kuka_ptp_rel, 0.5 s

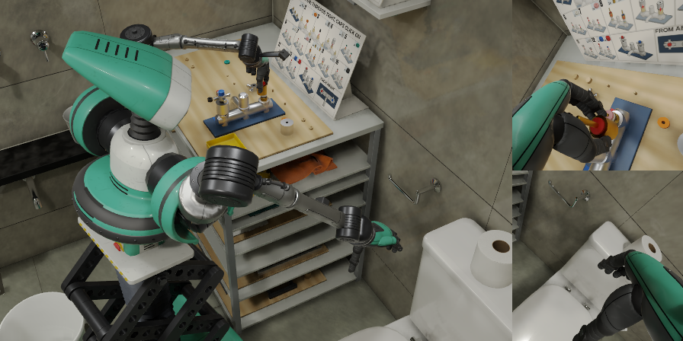R joints 24 147 -51 128 -2 13 124, 361 -469 933, 0 0 -100, 100 0 0, 96, tips 15 -12 123, 21 106 124, 4 106 125, -13 107 122, -28 104 102. L joints 114 44 -97 98 63 -93 92, 594 214 980, 0 0 -100, -77 -64 0, 25, tips 14 -24 124, 24 -64 126, 6 -64 125, -10 -43 56, -22 -41 51. Torso joints 201. Base. Camera -407 -1041 2045, 45 59 -67, 77 -63 -4

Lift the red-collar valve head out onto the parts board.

R: PTP_REL {A1 -0.57, A2 -0.64, A3 -0.01, A4 -0.10, A5 -0.14, A6 -0.57, A7 -0.12}
L: PTP_REL {A1 -2.48, A2 6.45, A3 0.65, A4 7.38, A5 -1.06, A6 11.75, A7 -15.26}
L: GRIP(9.4)
SET_torso({t1 3.3})
